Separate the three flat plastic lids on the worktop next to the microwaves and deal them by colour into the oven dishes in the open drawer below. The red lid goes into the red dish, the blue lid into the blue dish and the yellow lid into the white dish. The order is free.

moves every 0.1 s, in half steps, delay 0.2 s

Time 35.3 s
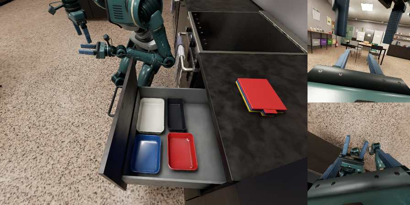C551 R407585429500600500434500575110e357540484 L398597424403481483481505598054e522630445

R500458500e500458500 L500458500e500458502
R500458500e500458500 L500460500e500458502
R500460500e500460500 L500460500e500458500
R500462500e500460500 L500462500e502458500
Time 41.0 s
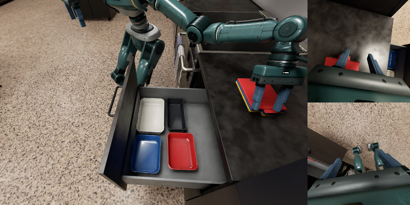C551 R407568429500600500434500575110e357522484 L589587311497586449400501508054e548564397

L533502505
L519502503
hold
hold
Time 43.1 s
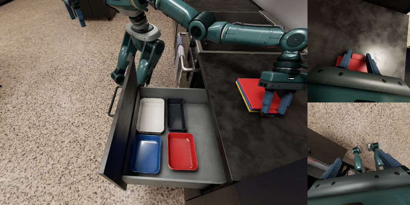C551 R407568429500600500434500575110e357521484 L598595313497585447400500506039e549560396

hold
L500496500
L500488500
L494478501
L482470501
L470474503
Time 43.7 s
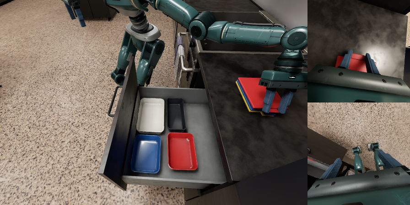C551 R407568429500600500434500575110e357521484 L598592313497585447400500506039e549560396

L460484502
L458494502
L464496501
L476498502
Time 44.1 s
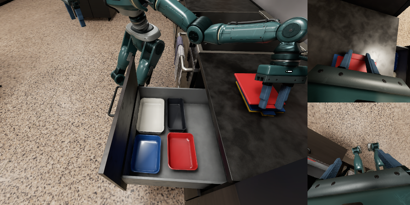C551 R407568429500600500434500575110e357521484 L591588314497585447400501506039e548565398

hold
hold
hold
L477498495501498496500e499512508
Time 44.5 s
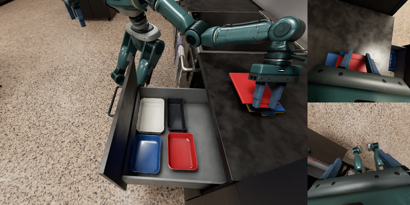C551 R407568429500600500434500575110e357521484 L587588314497585447400500506039e547569399

L448498490503496491500
L423500485504496487500
L408500484504496487500
L402502482504498487500
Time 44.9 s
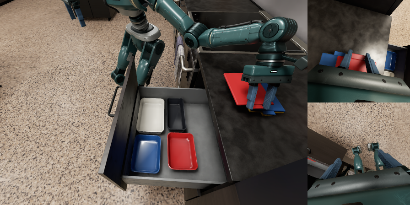C551 R407568429500600500434500575110e357521484 L580588313502586448400505504039e546572400

L400506481504498489500
L400512481505498493500
L400518481503498495500
L402528481
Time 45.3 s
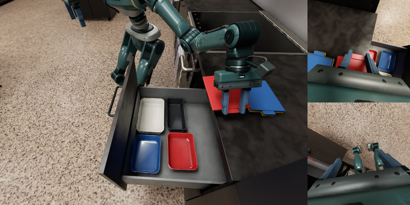C551 R407568429500600500434500575110e357521484 L559589309512586451401514502039e543578401

L406538482
L414552483
L425568483499500504500e480522501
L441582485497502507500
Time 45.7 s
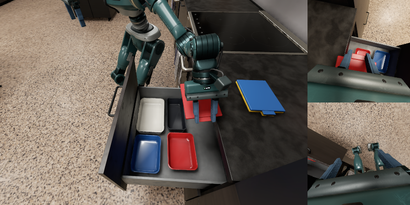C551 R407568429500600500434500575110e357521484 L536598304514587452401516501039e537582398

L457592486495502507500
L474598488491502507500
L484600488489502510500
L494602489487504510500
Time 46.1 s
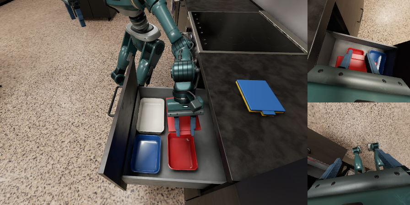C551 R407568429500600500434500575110e357521484 L526617301509585449401512501039e532589401

L498600486485504510500
L500592488485502510500
L500582488485502508500
L498566488487502506500
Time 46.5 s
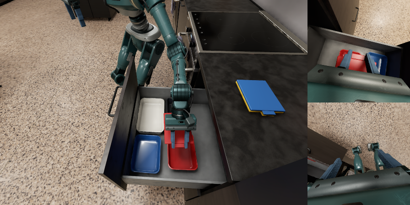C551 R407568429500600500434500575110e357521484 L525636299502581442400505503039e528595405

L498548490489500506500
L499524494
L500508500498500500500
hold
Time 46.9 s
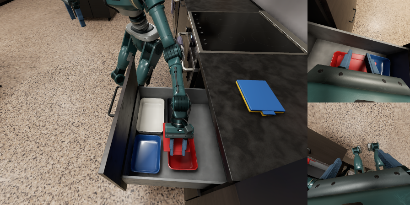C551 R407568429500600500434500575110e357522484 L524649296498576434400500503039e524598407

hold
L502500500
R500508500e500508500 L502508500e502506500
R500524500e500524500 L500524500e502522500
R500542500e500540500 L500540500e500538500
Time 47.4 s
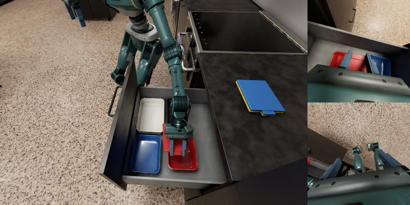C551 R407568429500600500434500575110e357522484 L524649297498575434400500504039e524598407

R500552500e500548500 L500552500e498544498
R500550500e500546500 L500550500e498544498
R500546500e500544500 L500548500e498542498
R500540500e500542500 L500540500e500540500
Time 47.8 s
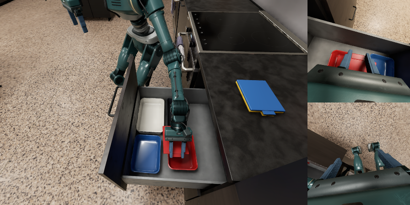C551 R407576429500600500434500575110e357529484 L525657296498575434400500504039e524605407

R500538500e500540500 L500538500e500540500
R500534500e500536500 L500534500e502540502
R500522500e502528502 L500522500e504536501
hold
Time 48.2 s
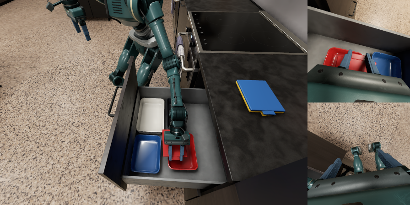C551 R407585429500600500434500575110e357538484 L525667296498575434400500504039e524614407

hold
hold
hold
hold
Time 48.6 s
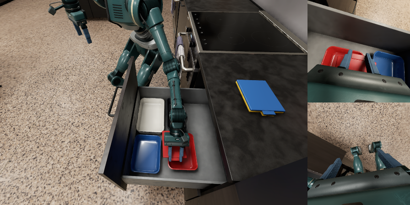C551 R407588429500600500434500575110e357542484 L525669296498575434400500504039e524619407

L525508492
L548514485
L550514484
L539510488
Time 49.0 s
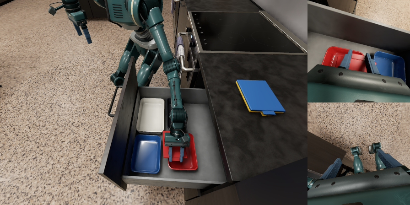C551 R407588429500600500434500575110e357542484 L527670296498575434400500504039e525618406

L523506494
L510504498
hold
hold
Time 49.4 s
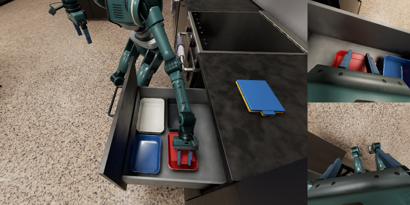C551 R407588429500600500434500575110e357542484 L535672293498575434400500504039e526614402

L500500500
hold
L502502500
L502512500
L502524502
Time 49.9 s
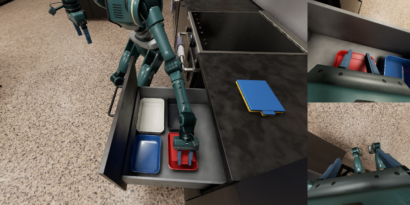C551 R407588429500600500434500575110e357542484 L535672293498575434400500504039e526614402

L502534502
L502538502
L500540500
L500538500
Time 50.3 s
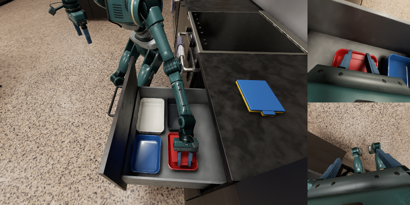C551 R407588429500600500434500575110e357542484 L536678293498575434400500504039e524614400

L500530500
L500520500
L500512500
L500506500500500500515
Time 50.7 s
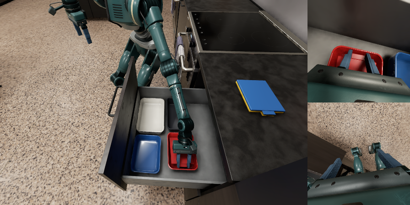C551 R407588429500600500434500575110e357542484 L536686293498575434400500504039e519611395

hold
hold
hold
hold
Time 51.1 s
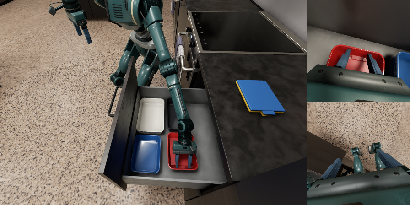C551 R407588429500600500434500575110e357542484 L536686293498575434400500504053e519611394

hold
L500478500
L500452500502500500500
L496430503504500497500
L490416503508500497500
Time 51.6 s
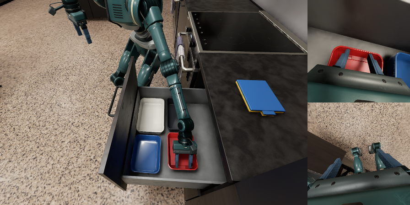C551 R407588429500600500434500575110e357542484 L536683293498575434400500504054e520612395

L484404502513498494500
L482396501515498492500
L480396499515498492500
L480396499513498492500
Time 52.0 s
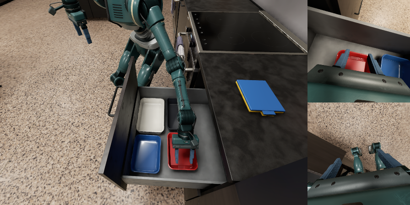C551 R407588429500600500434500575110e357542484 L534664294501580440400504503054e528612402

L482392499511498494500
L488392498511498494500
L491392497509498495500
L498392500507500495500
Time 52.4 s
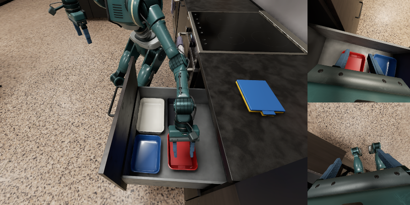C551 R407588429500600500434500575110e357542484 L530641294507585448400509502054e532606398

L507392503
L514392502502500498500
L529396506
L542402510
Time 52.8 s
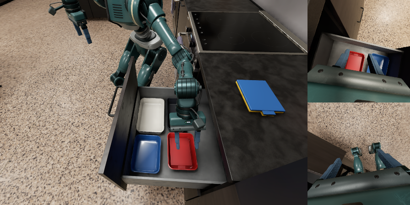C551 R407588429500600500434500575110e357542484 L530618294510587451401512502054e534597392

L557412514
L571424517
L584440522498502500500
L593454524498502502500
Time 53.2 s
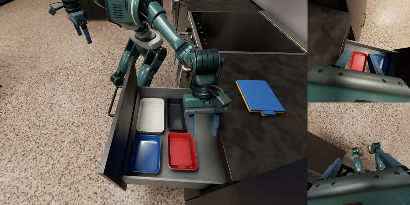C551 R407588429500600500434500575110e357542484 L540597297511587452401513502054e538587389

L599468525499500504500
L603478527497500505500
L605488528497502505500
L605496528497502505500
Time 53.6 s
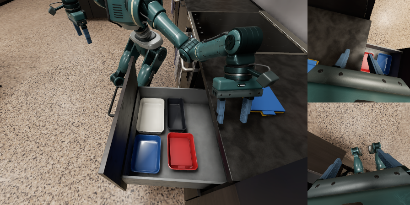C551 R407588429500600500434500575110e357542484 L560588302507586450401510503054e541583389

L605504528497500507500
L604508529497500507500
L587510525499502506500
L567510518499500504500
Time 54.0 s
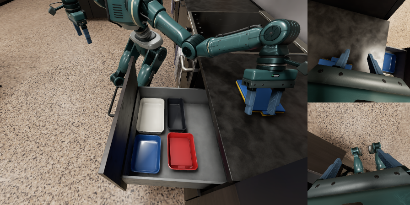C551 R407588429500600500434500575110e357542484 L583587308501585448400504504054e544579390

L548508513500500502500
L531508507
L517506504
L508504501500498500500
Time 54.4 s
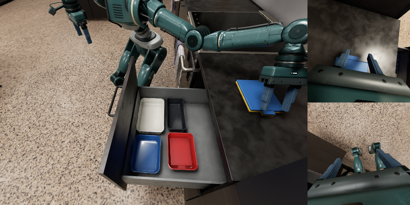C551 R407588429500600500434500575110e357542484 L595588312497585447400500506054e546569390

hold
hold
hold
L505512503
L507524505500500500496
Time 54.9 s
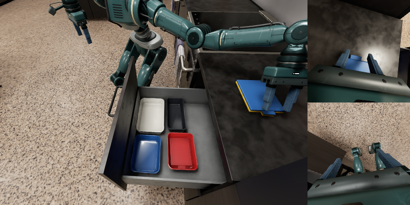C551 R407588429500600500434500575110e357542484 L597589312497585447400500505054e546567390

L507530503
L505530503
L503522504
L500514502
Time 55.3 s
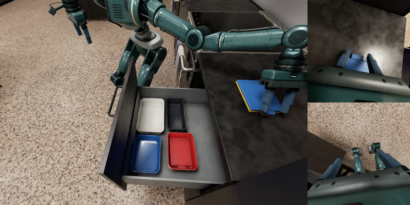C551 R407588429500600500434500575110e357542484 L598593313497585447400500505050e546569390

L500506500
L500502500500500500497
L500502500502500500496
L500502500502500500496
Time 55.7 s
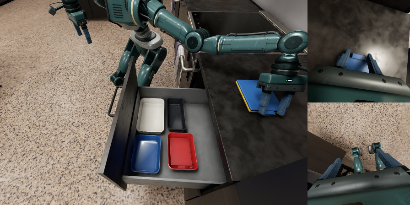C551 R407588429500600500434500575110e357542484 L598596313497585447400500505050e546572390

L500500500500500500500
L500500500500500500496
hold
L500500500500500500496
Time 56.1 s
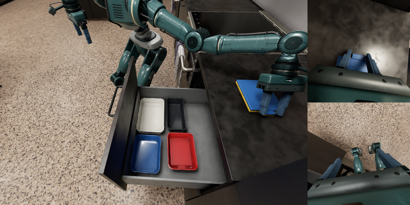C551 R407588429500600500434500575110e357542484 L598597313497585447400500505040e546572390

hold
hold
hold
L500492500
L498482500
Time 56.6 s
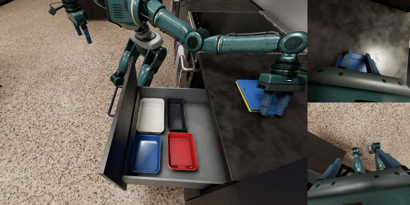C551 R407588429500600500434500575110e357542484 L598597313497585447400500505039e546572390

L488472502
L476470502
L464480501
L458490502
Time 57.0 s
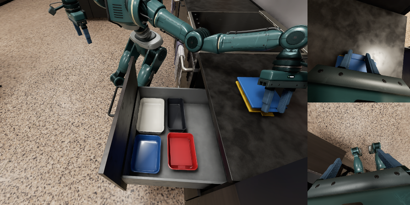C551 R407588429500600500434500575110e357542484 L596591314498585447400501505039e546572390

L460498502
L470498501
L484498500
L494500501
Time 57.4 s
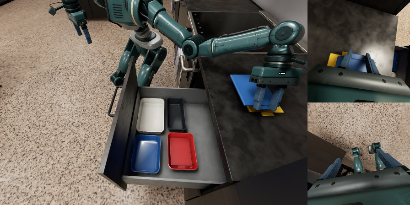C551 R407588429500600500434500575110e357542484 L588590314498585447400501505039e544579391

hold
hold
L477494493501498496500e501512506
L449488485502496490500
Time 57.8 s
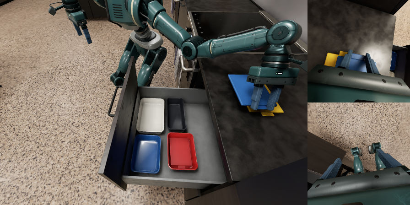C551 R407588429500600500434500575110e357542484 L587590314497585447400500505039e543580391

L424486477506496485500
L407488472506498487500
L398496471504498489500
L396504471504498489500
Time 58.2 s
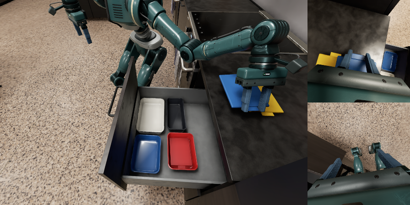C551 R407588429500600500434500575110e357542484 L572588309507586450401510503039e542585391

L396514469503500491500
L396522471501500496500
L401534473
L405542472500500500500
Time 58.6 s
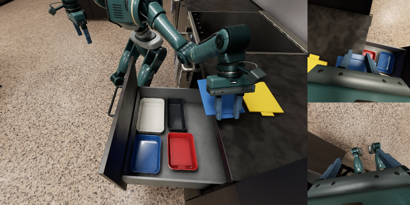C551 R407588429500600500434500575110e357542484 L553590304514587452401517502039e539587390

L409554473500502500500
L411562475498502502500e482520499
L418570478497502505500
L424576479497502507500
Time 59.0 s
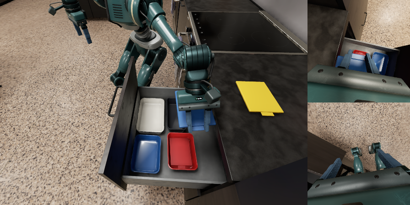C551 R407588429500600500434500575110e357542484 L532600298515587452402518502039e535591388

L428582481495504509500
L433586484495504507500
L439590487495502507500
L443592486493502509500
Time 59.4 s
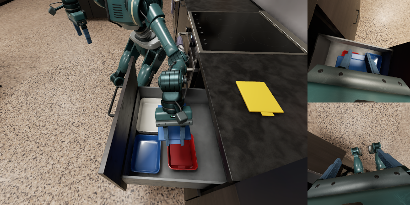C551 R407588429500600500434500575110e357542484 L514619294509586449401513504039e528600389

L446594488491504509500
L448596490491504507500
L452598491491502507500
L454598493491502507500
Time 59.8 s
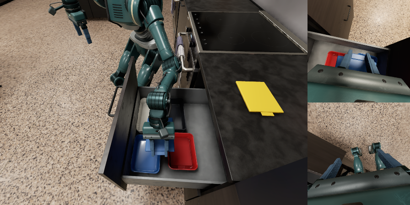C551 R407588429500600500434500575110e357542484 L504637291503584445400507505039e522606392

L455598495489502508500
L455594497489502508500
L461580498491502505500
L469562499492502503500
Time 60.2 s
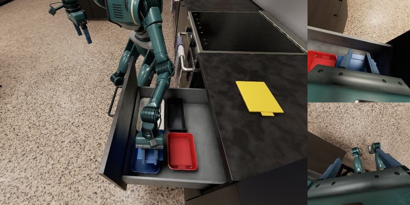C551 R407588429500600500434500575110e357542484 L493661290497579439400502506039e513615396

L478542501494502501500
L488526502496500501500
L494514501
L498506498498500500500
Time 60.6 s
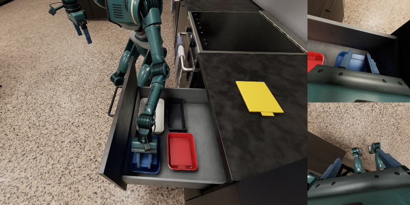C551 R407588429500600500434500575110e357542484 L488671290496576435400500507039e508618398

hold
hold
hold
L502512502
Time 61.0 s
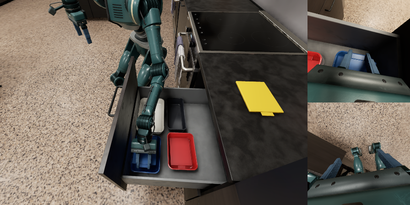C551 R407588429500600500434500575110e357542484 L487672290495575434400500507039e508618398

L502526502
L502536500
L502538500
L500538500
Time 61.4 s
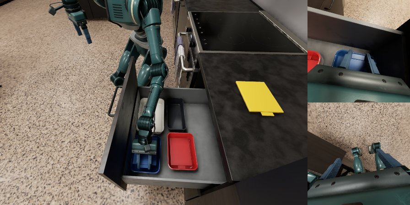C551 R407588429500600500434500575110e357542484 L488677290495575434400500507039e506618397

L500538500
L500530500
L500520500
L500510500
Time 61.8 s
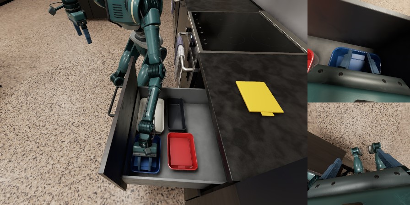C551 R407588429500600500434500575110e357542484 L488684290495575434400500507039e503617395

L500506500500500500515
L500504500
hold
hold
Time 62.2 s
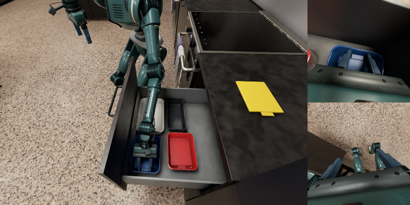C551 R407588429500600500434500575110e357542484 L488686290495575434400500507048e502617395

hold
hold
L502476500
L504452499502500500500
L514430502504500499500
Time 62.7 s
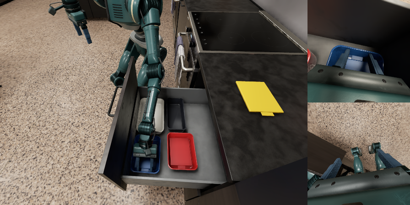C551 R407588429500600500434500575110e357542484 L488686290495575434400500507054e502617395

L525418502508500499500
L536408501512500498500
L547406501514498498500
L549402501514498496500
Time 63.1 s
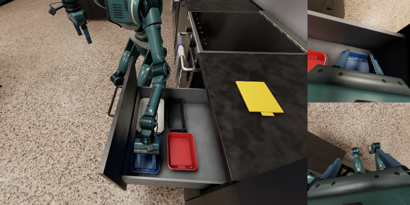C551 R407588429500600500434500575110e357542484 L492670290496578437400501507054e509617397

L547402501513498494500
L546400499511498492500
L549402501509498493500
L551402500509498493500
